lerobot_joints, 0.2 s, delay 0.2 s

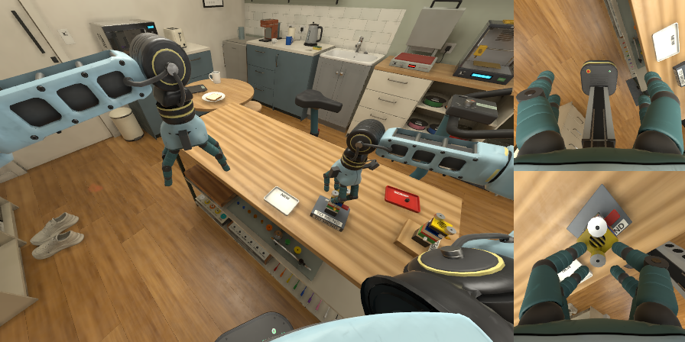R joints 32 95 -39 121 -90 81 37, 367 -396 144, 0 0 -100, -99 16 0, 31, tips 19 -24 131, 19 24 132, -19 24 131, -19 -23 131. L joints 110 14 -90 82 -71 97 -20, 457 -2 312, 0 0 -100, 0 -100 0, 112, tips 19 66 131, 19 -66 131, -19 -66 131, -19 66 131. Torso joints 704. Base. Camera 129 -31 606, 66 -25 -71, -35 -94 0
{"right_j1.pos": 32.0, "right_j2.pos": 95.3, "right_j3.pos": -39.3, "right_j4.pos": 121.2, "right_j5.pos": -90.2, "right_j6.pos": 81.4, "right_j7.pos": 37.2, "right_grip.pos": 28, "right_thumb_x.pos": 18.7, "right_thumb_y.pos": -23.5, "right_thumb_z.pos": 131.3, "right_index_x.pos": 18.6, "right_index_y.pos": 23.9, "right_index_z.pos": 131.5, "right_middle_x.pos": -18.6, "right_middle_y.pos": 23.7, "right_middle_z.pos": 131.1, "right_ring_x.pos": -18.6, "right_ring_y.pos": -23.3, "right_ring_z.pos": 131.1, "left_j1.pos": 110.0, "left_j2.pos": 13.5, "left_j3.pos": -89.7, "left_j4.pos": 82.2, "left_j5.pos": -71.4, "left_j6.pos": 97.4, "left_j7.pos": -20.1, "left_grip.pos": 100, "left_thumb_x.pos": 18.6, "left_thumb_y.pos": 66.1, "left_thumb_z.pos": 131.0, "left_index_x.pos": 18.6, "left_index_y.pos": -66.1, "left_index_z.pos": 131.0, "left_middle_x.pos": -18.6, "left_middle_y.pos": -66.1, "left_middle_z.pos": 131.0, "left_ring_x.pos": -18.6, "left_ring_y.pos": 66.1, "left_ring_z.pos": 131.0, "t1.pos": 704.0, "forward.pos": 0.0, "left.pos": 0.0, "turn_left.pos": 0.0}

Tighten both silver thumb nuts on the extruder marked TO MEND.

{"right_j1.pos": 32.0, "right_j2.pos": 95.8, "right_j3.pos": -39.4, "right_j4.pos": 121.0, "right_j5.pos": -89.9, "right_j6.pos": 81.0, "right_j7.pos": 36.7, "right_grip.pos": 17, "right_thumb_x.pos": 18.7, "right_thumb_y.pos": -17.5, "right_thumb_z.pos": 131.3, "right_index_x.pos": 18.6, "right_index_y.pos": 17.9, "right_index_z.pos": 131.5, "right_middle_x.pos": -18.6, "right_middle_y.pos": 18.7, "right_middle_z.pos": 131.1, "right_ring_x.pos": -18.6, "right_ring_y.pos": -18.3, "right_ring_z.pos": 131.1, "left_j1.pos": 109.9, "left_j2.pos": 13.5, "left_j3.pos": -89.7, "left_j4.pos": 82.2, "left_j5.pos": -71.4, "left_j6.pos": 97.4, "left_j7.pos": -20.1, "left_grip.pos": 100, "left_thumb_x.pos": 18.6, "left_thumb_y.pos": 66.1, "left_thumb_z.pos": 131.0, "left_index_x.pos": 18.6, "left_index_y.pos": -66.1, "left_index_z.pos": 131.0, "left_middle_x.pos": -18.6, "left_middle_y.pos": -66.1, "left_middle_z.pos": 131.0, "left_ring_x.pos": -18.6, "left_ring_y.pos": 66.1, "left_ring_z.pos": 131.0, "t1.pos": 704.0, "forward.pos": 0.0, "left.pos": -0.1, "turn_left.pos": 0.0}
